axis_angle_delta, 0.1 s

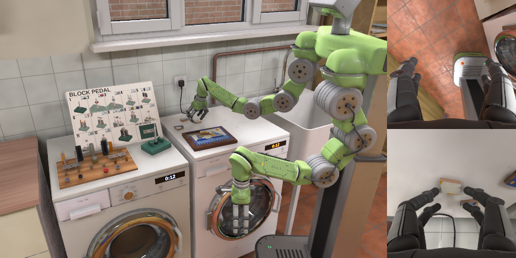R 582 -528 879, 22 -32 -92, 82 57 0, 47, tips 18 -31 147, 18 32 147, -18 32 146, -18 -31 146. L 380 257 811, 0 0 -100, 0 -100 0, 126, tips 18 74 147, 18 -74 147, -18 -74 147, -18 74 147. Base. Camera 496 1141 1603, 5 -90 -43, -100 -5 -1

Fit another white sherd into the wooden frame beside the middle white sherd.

right position: 0.0 0.0 -0.8; rotation: 0.00 0.12 -0.99 0.2; gripper: 2.9; thumb: 0.0 1.0 0.0; index: 0.0 -1.1 0.0; middle: 0.0 -1.0 0.0; ring: 0.0 1.0 0.0
left position: 0.0 0.0 0.0
base: 0.0 0.0 0.0
